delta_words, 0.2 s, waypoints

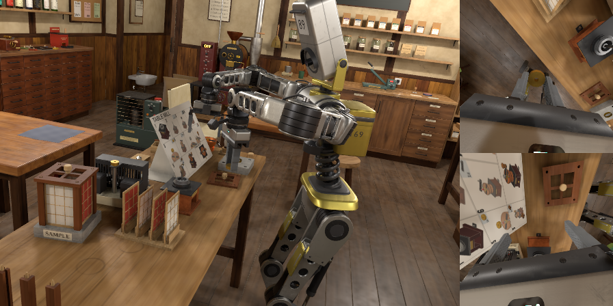R -55 443 1505, -4 99 -11, 100 3 -4, 110. L 53 420 1109, 0 100 0, -36 0 93, 32. Base. Camera 663, 4 33 94, 99 -11 0

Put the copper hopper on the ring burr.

R right 14 down 1 away 64 tipaway 1 ccw 3 L right 0 tipaway 0 close 10 B500500500
